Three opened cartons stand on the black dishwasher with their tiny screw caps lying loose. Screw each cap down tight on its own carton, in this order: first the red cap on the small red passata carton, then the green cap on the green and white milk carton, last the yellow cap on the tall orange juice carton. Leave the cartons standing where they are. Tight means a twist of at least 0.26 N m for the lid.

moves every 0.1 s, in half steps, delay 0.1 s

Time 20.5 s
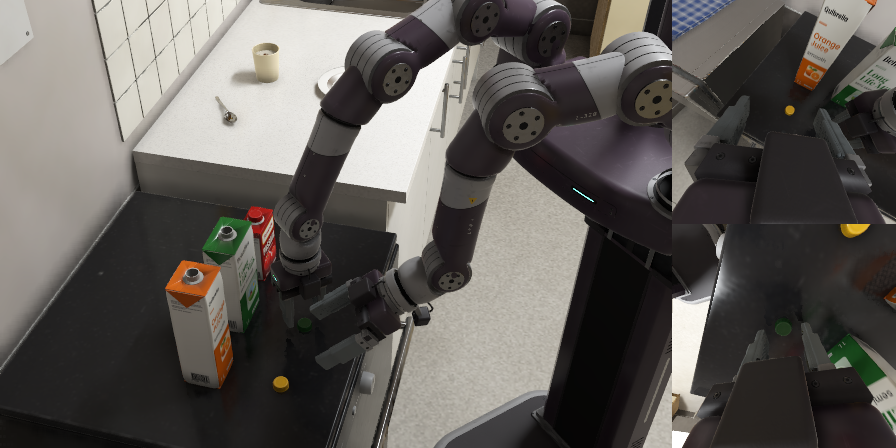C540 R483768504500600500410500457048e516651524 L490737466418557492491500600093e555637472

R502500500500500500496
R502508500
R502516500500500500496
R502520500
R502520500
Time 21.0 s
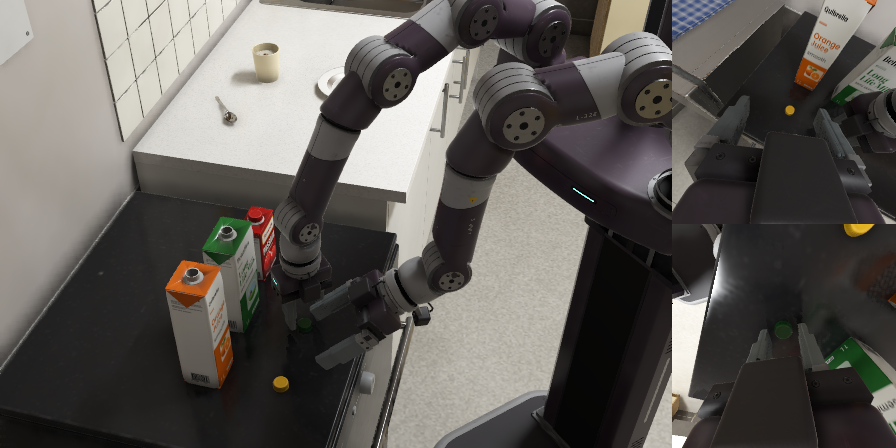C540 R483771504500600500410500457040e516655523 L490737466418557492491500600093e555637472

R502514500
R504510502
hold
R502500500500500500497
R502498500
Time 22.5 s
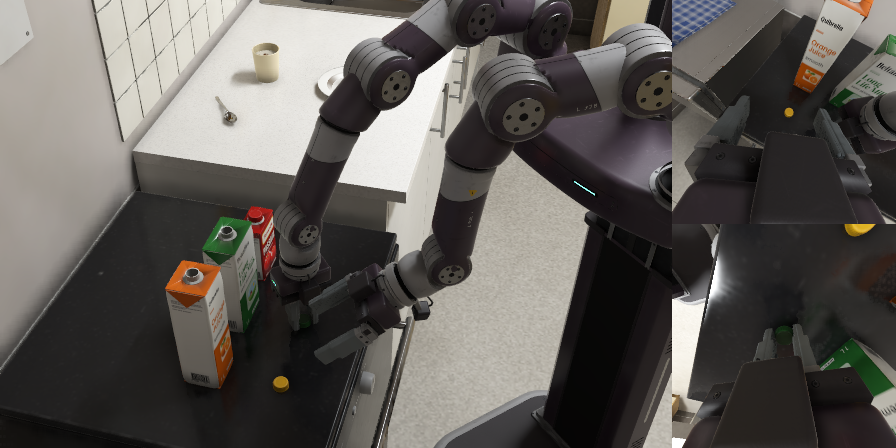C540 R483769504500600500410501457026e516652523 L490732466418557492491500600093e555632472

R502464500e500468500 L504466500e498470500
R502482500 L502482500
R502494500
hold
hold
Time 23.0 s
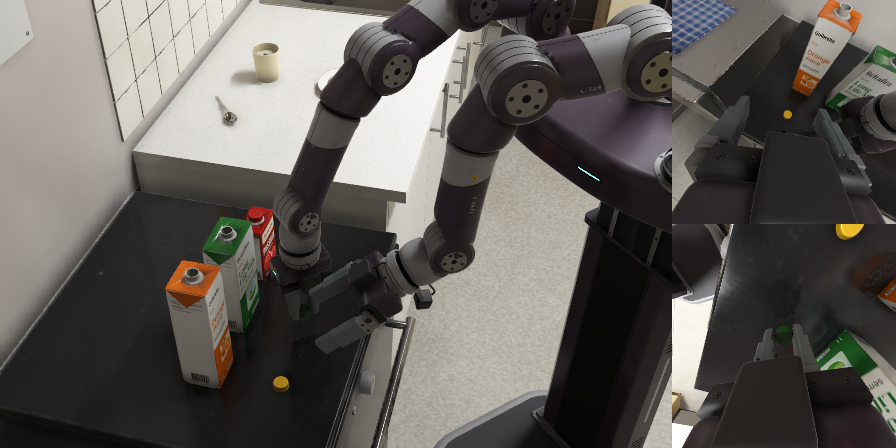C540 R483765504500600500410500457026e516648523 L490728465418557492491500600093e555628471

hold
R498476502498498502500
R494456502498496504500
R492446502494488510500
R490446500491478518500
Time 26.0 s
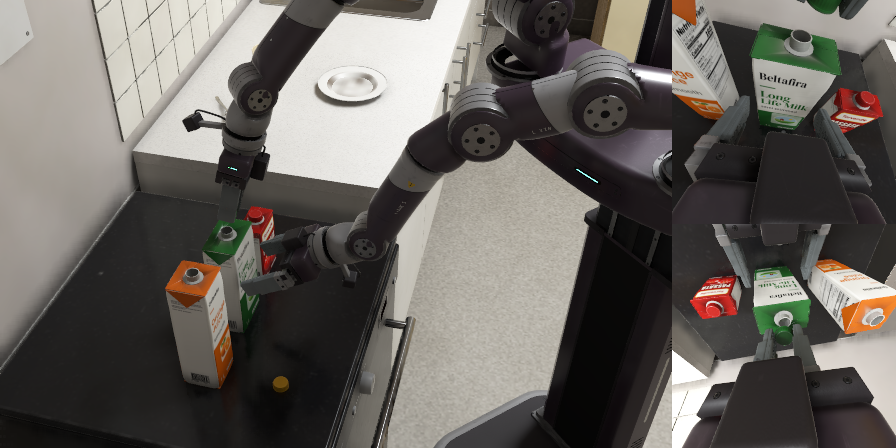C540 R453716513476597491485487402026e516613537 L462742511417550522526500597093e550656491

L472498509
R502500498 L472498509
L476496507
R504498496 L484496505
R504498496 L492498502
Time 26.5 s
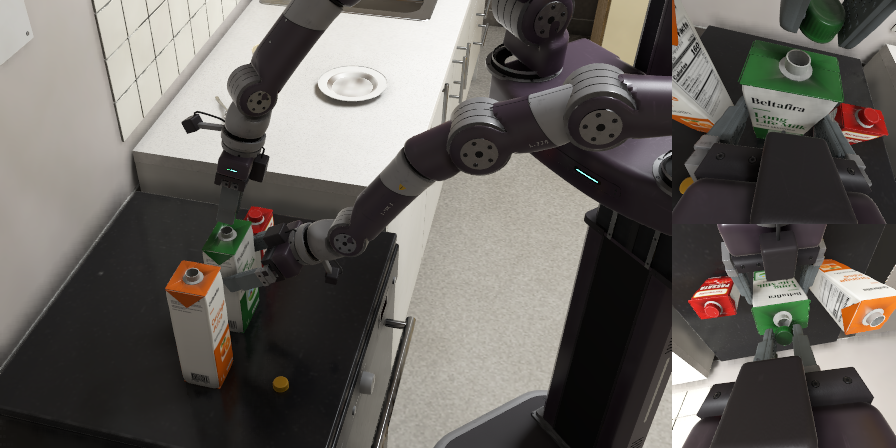C540 R452717513476597491485487402026e516613537 L454742513417550522526500597093e550663492

R504500498 L498496502
L502496500
hold
L504498500500500500489
R502498498
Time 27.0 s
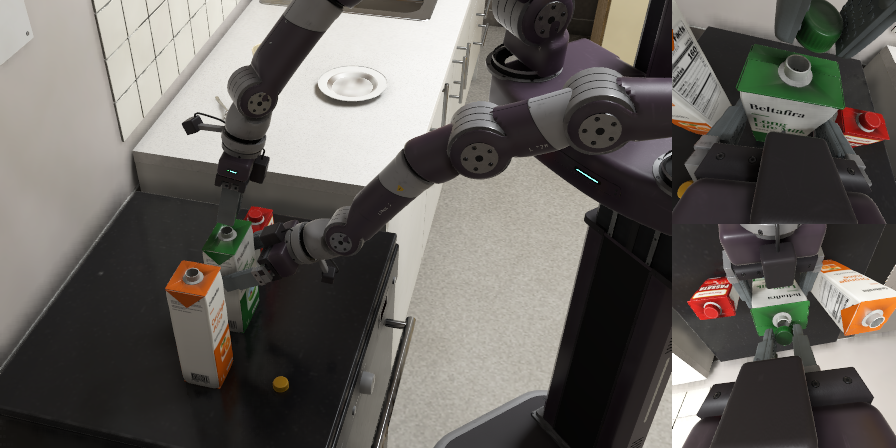C540 R453717513476597491485487402026e516614537 L453742514417550522526500597091e550664492

hold
hold
hold
hold
R504504500
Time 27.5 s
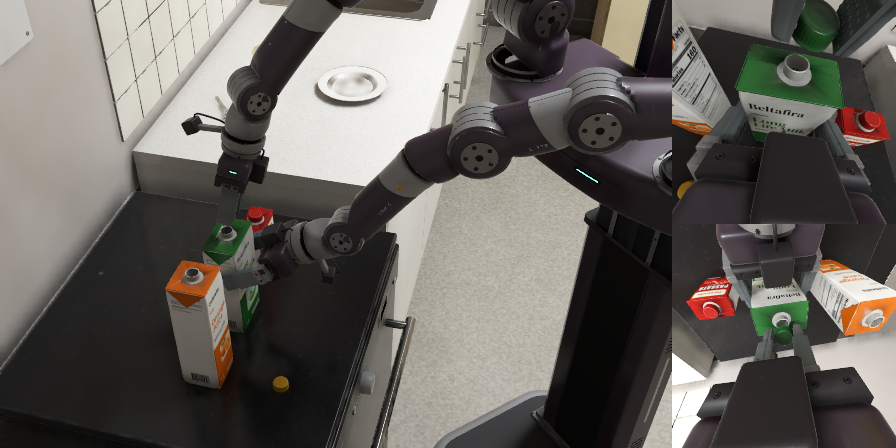C540 R452717513476597491486487402026e516614537 L453742514416550522526501597091e550664492

R504512500
R504516500
R504516500
R502516498
R500514498
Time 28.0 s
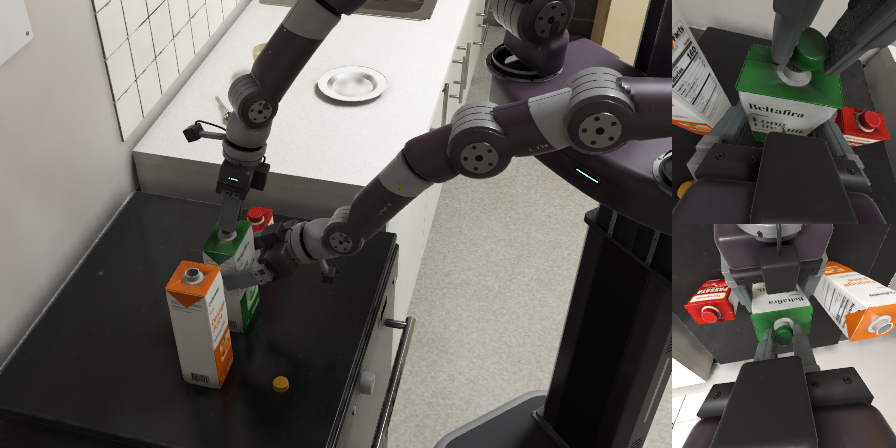C540 R453722513476597491485487402026e514617536 L453742514416550522526501597091e550664492

R498508496
R496504496500500500500
R496502498502500494500
R498502500505500486500
R500502500509500478500
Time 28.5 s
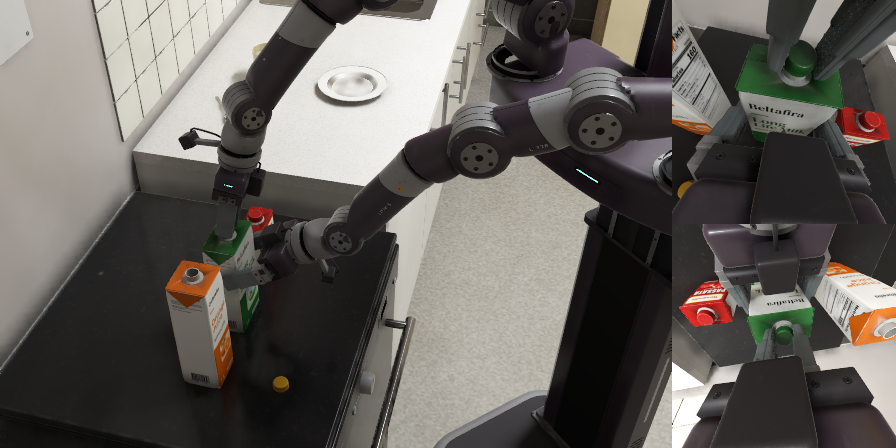C540 R451724512480598492485489402026e513620536 L453742514417550522526500597091e550664492

R500502500511500474500
R502502500511502478500
R504502500507502484500
R504500500504500492500
hold
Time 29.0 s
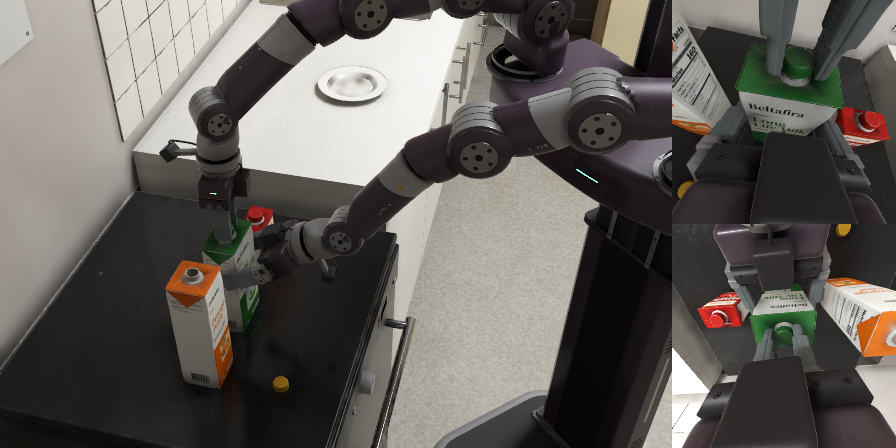C540 R451725512500600499484499401026e508631534 L453742514417551522526500597091e550664492

hold
R502498500502504500500
R502498500502526500500
R502500500500552500500
R504502502500578500500
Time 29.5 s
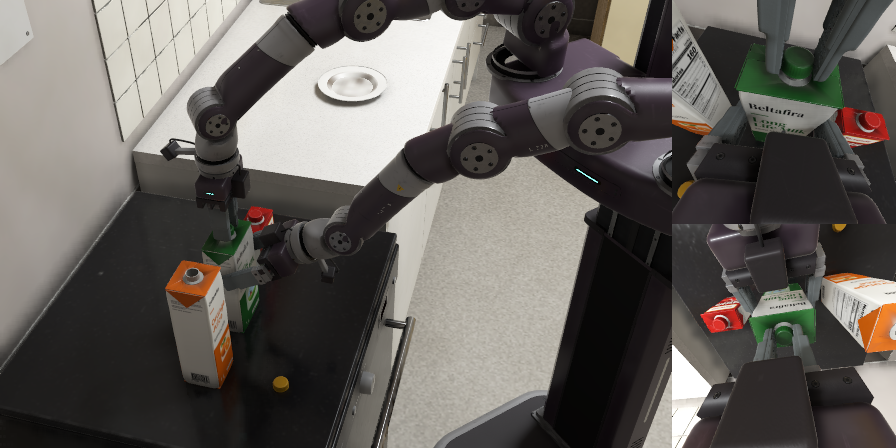C540 R451725512500600499466499406026e508631534 L453742514417551522526500597091e550664492

R504502502500598502500
R502500500502606502500
R502500500500606500500
R502500500500606500500
R502500502500606502500
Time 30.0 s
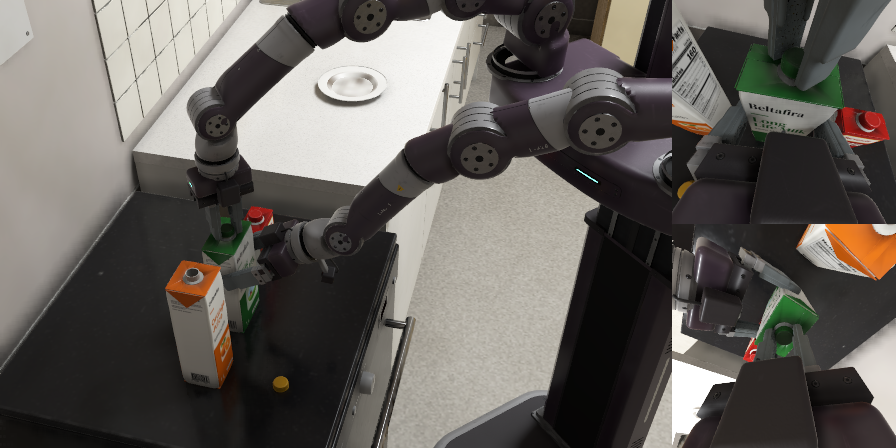C540 R451725512500600500404500472026e508631534 L453742514417550522526501597091e550664492

R502500500500606502500
R502500500500606502500
R502500500500608502500
R502500500500608502500
R502502500500606502500
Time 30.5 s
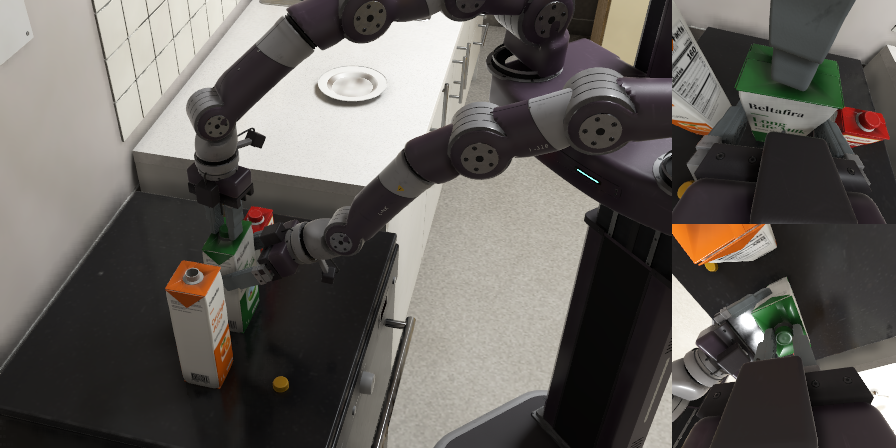C540 R452725512501600500423501564026e508632534 L453742514416550522526501597091e550664492

R502502500500606504500
R502500500500606504500
R502500500500606502500
R502500500500606502500
R502500500502606502500
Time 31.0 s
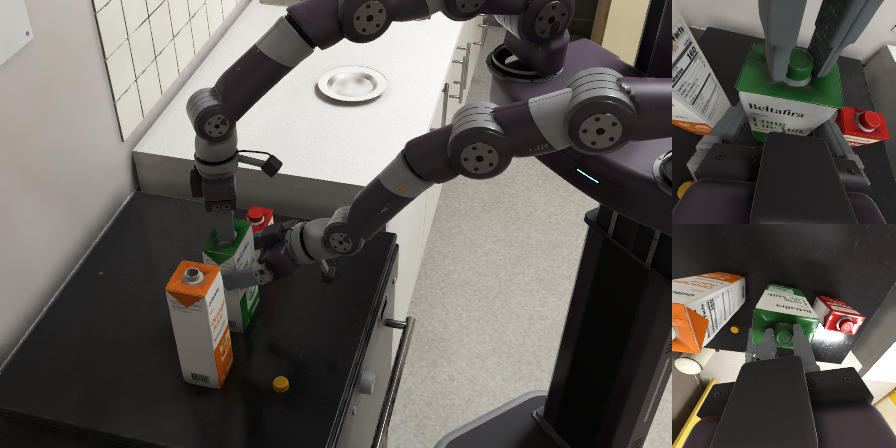C540 R452725512501600499500501600026e508632534 L453742514416550522526501597091e550664492

R502500500502606502500
R502500500502606502500
R502500502502606504500
R502500500500606504500
R502500500500604502500
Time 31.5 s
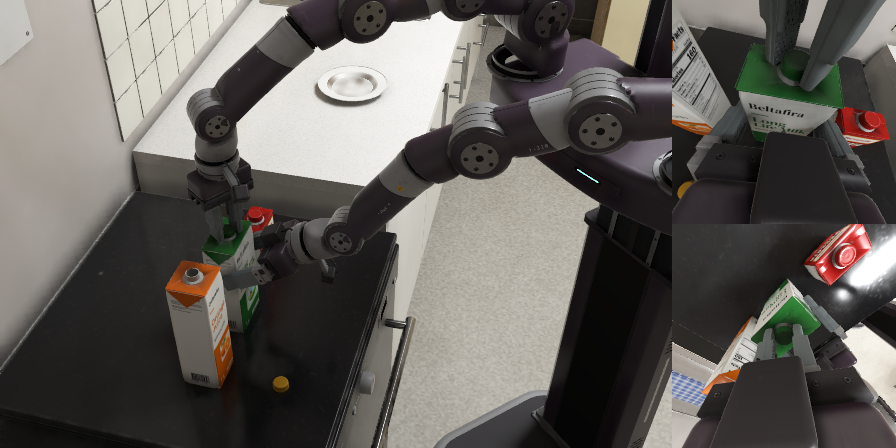C540 R452725512500600500588500547026e508631534 L453742514416550522526501597091e550664492

R502500500500602502500
R502500500500594502500
R502500500500584502500
R502500500500566502500
R502500500500550502500
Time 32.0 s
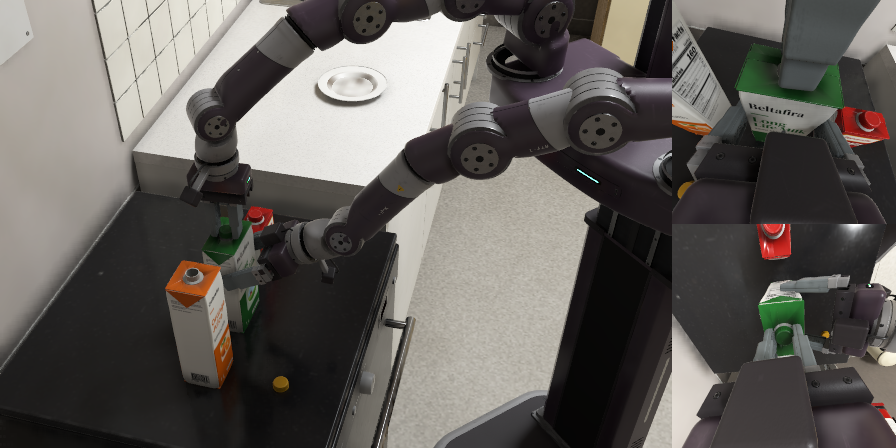C540 R452725512501600500597499476027e508632534 L453742514417550523527501596091e550664492

R502500500500530502500
hold
hold
R504498500500500500500
hold
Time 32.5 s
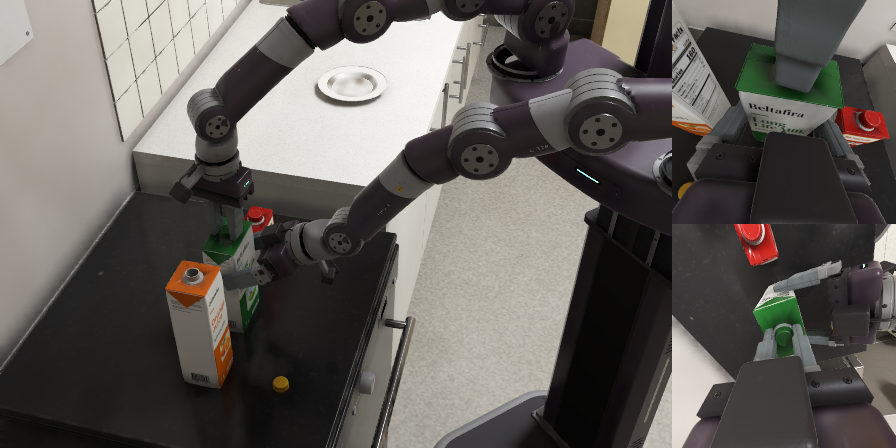C540 R452726512501600499592499460026e508632534 L453742514417550523527501596091e550664492

hold
hold
R502498500500502500512 L504496498502498500510
hold
L502496498
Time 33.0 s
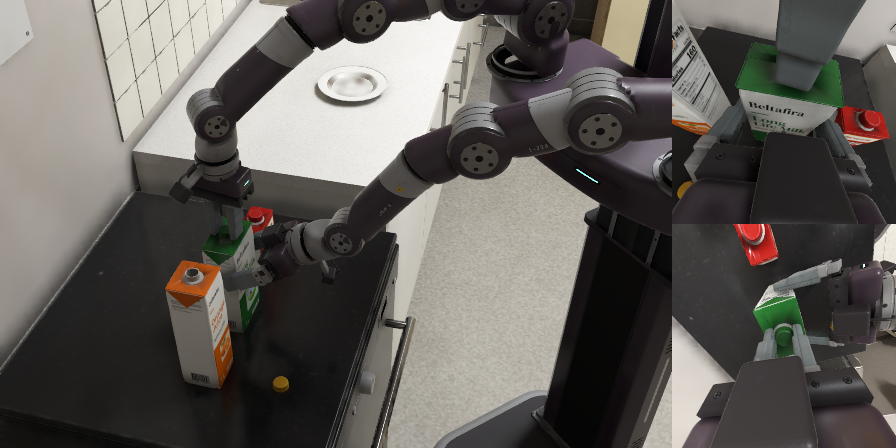C540 R452726512501600499591499460038e508632534 L454742513417550523526500596094e550664492

hold
R504496498 L504496500
R506480498500496502500 L526496495
R510460496500490504500 L553496486
R526446491500468508500 L574492461502492500500
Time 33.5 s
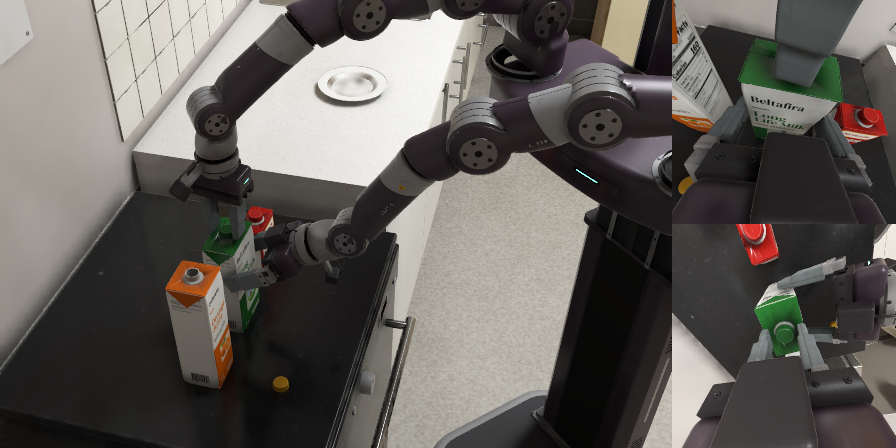C540 R452723512500600499592500461038e508630534 L457742513416550523526500597094e550662492

R545444484498440512500 L587486434506482500500
R557466474499422516500 L580476405512472502500
R558500460499416516500 L565470383516462503500
R546530450501416516500 L555468374510464506500
R532544445503416516503 L551466374500472508500
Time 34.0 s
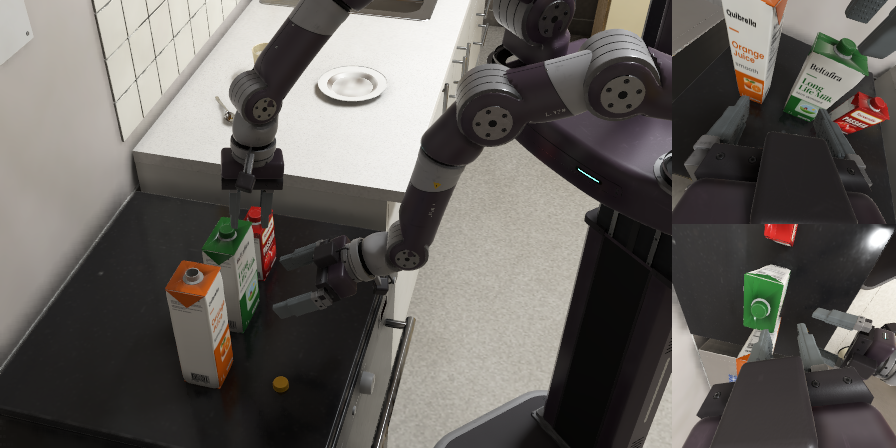C540 R464718504486599494595515528038e518613531 L478736487412547506501491600094e551643483

R522552441503418518500 L549466374492476508500
R518554439503418520500 L551464374490476508500
R518554439505418524500 L555464374492476508500
R516554439507418526504 L555464376492476508500
R514558439507420526500 L549468386492478508500
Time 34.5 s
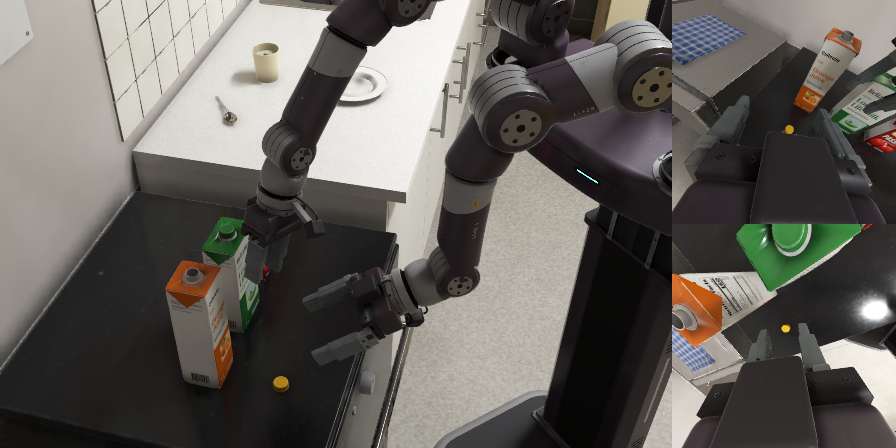C540 R468731490476596485552525582045e520620524 L490728458410542487483496598094e554637469

R512560439509420528500 L542472402492480508500
R510564442509420530500 L533478427492484506500
R510566446511422532503 L524484449494488502500
R510568450511424534500e499570470 L513490471496492502500
R510570456513426535500e495570470 L506494490e498502496
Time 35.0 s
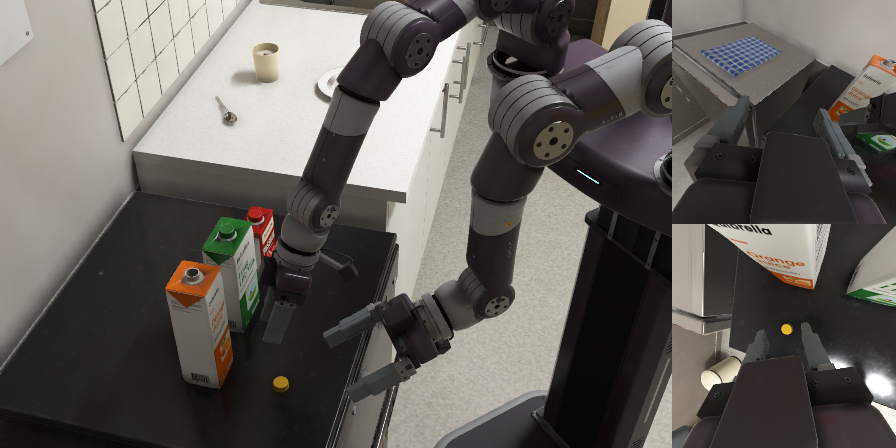C540 R471750473466590472470517594048e521639514 L498722437411536472470500595094e558633456

R507570468513436533500e497540484 Le494502498
R503564480511450530500
R504552488507470518500e512566504
R502538494
R502520500
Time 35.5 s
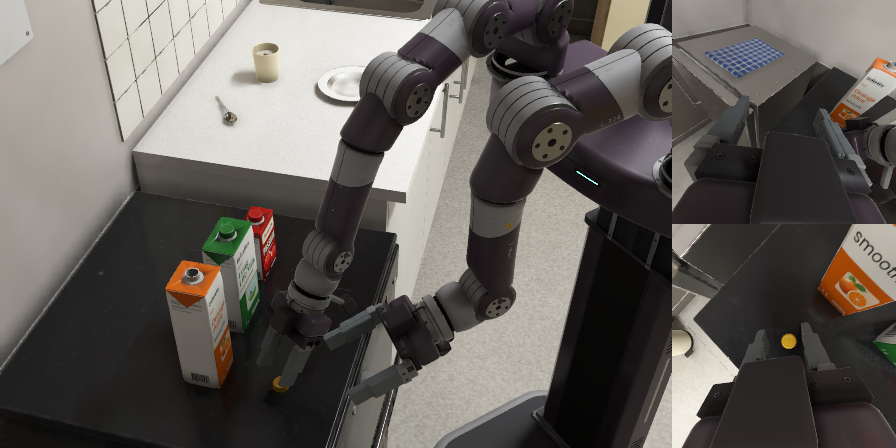C540 R472765468460585466435500576048e522655512 L498722437411536471469500595094e558633456

hold
hold
hold
hold
hold
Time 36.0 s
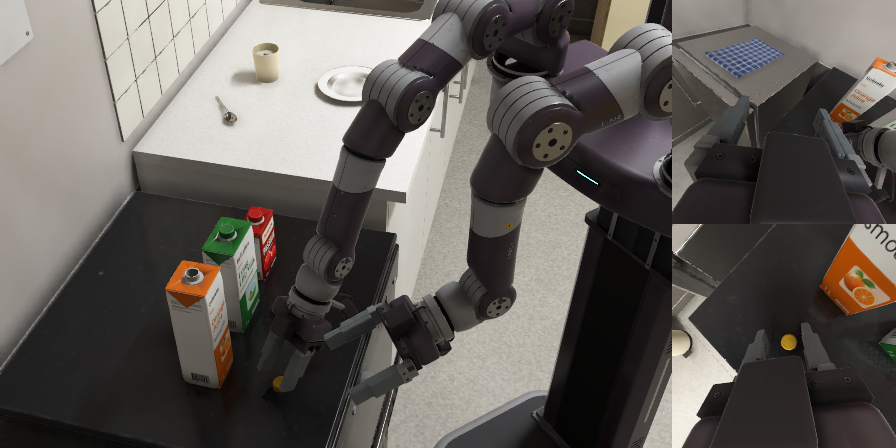C540 R472767468460585466435500576048e522657512 L498722437411536471469500595094e558633456

hold
R500498502
L500498502
R502498502
L502498502
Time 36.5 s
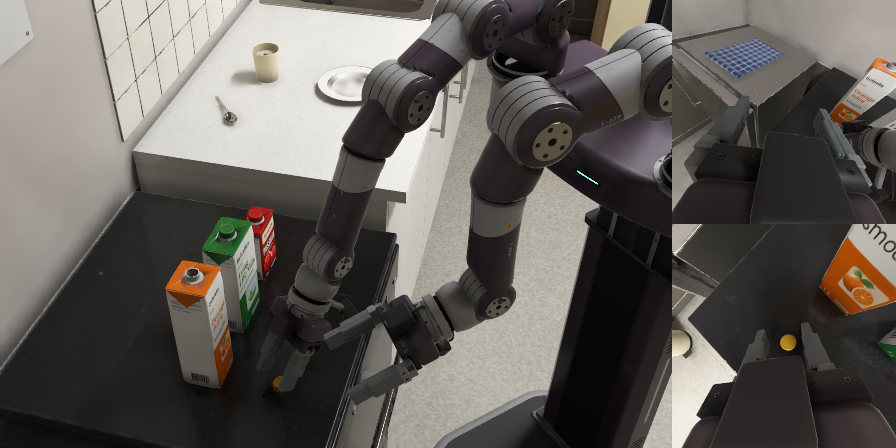C540 R472767468460585466435500576048e522657512 L498722437411536471469500595094e558633456

R502500502500498500496
R502508504
R502516506500500500496
R504520506
R504518504
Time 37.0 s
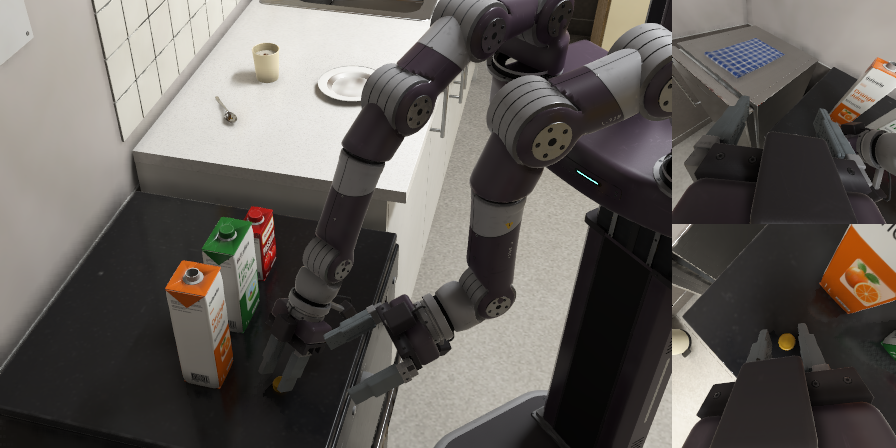C540 R472770469460585466435500576040e522660512 L498722437411536471469500595094e558633456

R502514502
R502510502
hold
R502498502500500502497
hold
